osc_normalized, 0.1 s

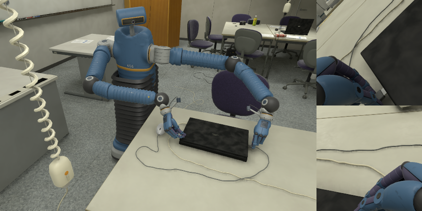R 633 564 791, -9 74 -67, 96 -11 -25, 0, tips 16 33 144, 16 48 141, 5 34 81, -9 32 70. L 549 943 765, 1 -7 -100, -99 12 -2, 0, tips 14 -41 144, 13 -65 142, 6 -39 70, -9 -36 58. Camera 1554 717 1525, -82 -27 -51, -32 95 1

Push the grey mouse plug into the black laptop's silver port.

[0.000, 0.000, 0.000, 0.000, 0.000, 0.000, 0.97, 0.000, 0.000, 0.000, 0.001, 0.006, 0.000, 0.000, 0.000, 0.000, 0.000, 0.000, 0.000, -0.002, -0.006, 0.002, 0.000, 0.000, 0.000, 1.00, 0.000, 0.000, 0.000, 0.000, 0.000, 0.000, 0.000, 0.000, 0.000, 0.000, 0.000, 0.000]
